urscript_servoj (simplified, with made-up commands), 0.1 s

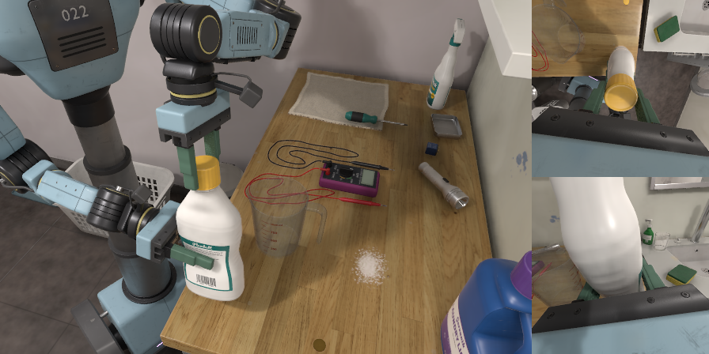R joints -1 -8 -15 101 -150 24 -47, 514 -17 155, 88 46 -13, 48 -86 18, 59. L joints 78 12 -67 89 -109 101 90, 484 -2 305, 15 -12 -98, 33 -93 16, 48. Torso joints 479. Camera 883 -238 705, -54 51 -67, 68 73 0
right: servoj([-0.0162, -0.1364, -0.2649, 1.7602, -2.6240, 0.4159, -0.8283])
right: rq_move(119)
left: servoj([1.3673, 0.2167, -1.1662, 1.5500, -1.8996, 1.7556, 1.5739])
left: rq_move(143)
set_torso([0.479])

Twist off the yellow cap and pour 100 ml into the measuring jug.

right: servoj([-0.0194, -0.1342, -0.2703, 1.7680, -2.6280, 0.4128, -0.8344])
right: rq_move(129)
left: servoj([1.3698, 0.2211, -1.1659, 1.5545, -1.8973, 1.7463, 2.0473])
left: rq_move(156)
set_torso([0.478])
